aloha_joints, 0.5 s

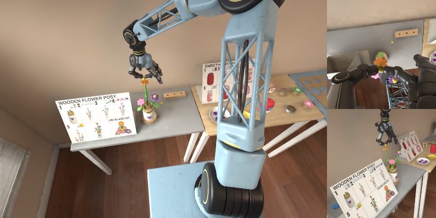R joints 14 39 47 102 140 -53 -31, 700 213 337, 8 -4 -100, -14 -99 3, 9, tips 0 -19 158, 30 95 177, 0 13 160, -30 95 177. Torso joints 660. Base. Camera 13 194 981, 57 -8 -82, -13 -99 0
[0.252, 0.676, 0.828, 1.784, 2.435, -0.932, -0.535, 0.06, 0.000, -0.019, 0.158, 0.030, 0.095, 0.177, 0.000, 0.013, 0.160, -0.030, 0.095, 0.177, 0.660, 0.000, 0.000, 0.000]

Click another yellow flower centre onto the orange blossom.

[0.249, 0.691, 0.824, 1.776, 2.430, -0.928, -0.535, 0.00, 0.000, -0.014, 0.155, 0.030, 0.095, 0.177, 0.000, 0.005, 0.156, -0.030, 0.095, 0.177, 0.660, 0.000, 0.000, 0.000]
